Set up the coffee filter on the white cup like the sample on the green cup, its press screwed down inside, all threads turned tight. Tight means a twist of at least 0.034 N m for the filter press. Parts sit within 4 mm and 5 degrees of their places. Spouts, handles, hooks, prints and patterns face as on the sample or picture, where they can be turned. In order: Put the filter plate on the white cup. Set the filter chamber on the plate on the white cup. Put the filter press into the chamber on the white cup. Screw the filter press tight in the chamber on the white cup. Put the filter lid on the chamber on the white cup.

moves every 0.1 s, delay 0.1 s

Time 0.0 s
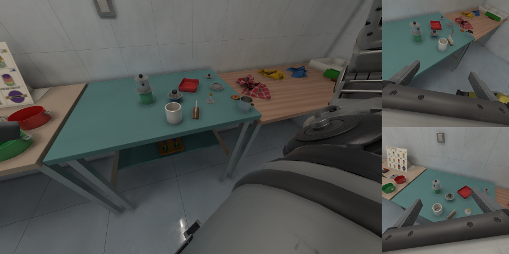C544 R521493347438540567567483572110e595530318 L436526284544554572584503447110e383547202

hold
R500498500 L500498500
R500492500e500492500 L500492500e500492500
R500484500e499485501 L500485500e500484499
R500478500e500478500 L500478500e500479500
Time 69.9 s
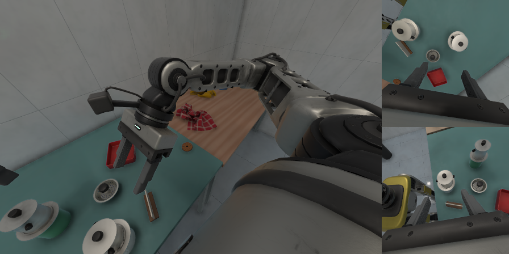C544 R467564279458576451424500565069e552535341 L411553275493600505402492520076e390495204

done
